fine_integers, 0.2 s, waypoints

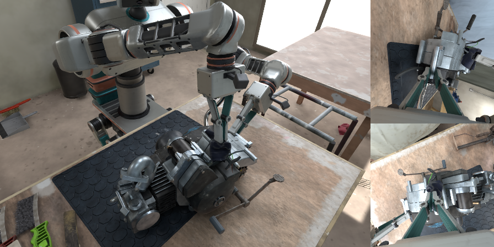R 830 -225 230, 24 -10 -97, -20 -98 5, 2. L 780 -69 115, 4 -85 -52, -9 -52 85, 17. Camera 1092 -624 654, -54 55 -64, 69 72 3
82999,-22517,22953,30283,-3006,3775,189,78010,-6919,11540,21190,-719,907,1657

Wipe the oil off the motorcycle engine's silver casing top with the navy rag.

82290,-22197,21916,30608,-3048,3714,0,78052,-6848,11448,21180,-908,1024,0
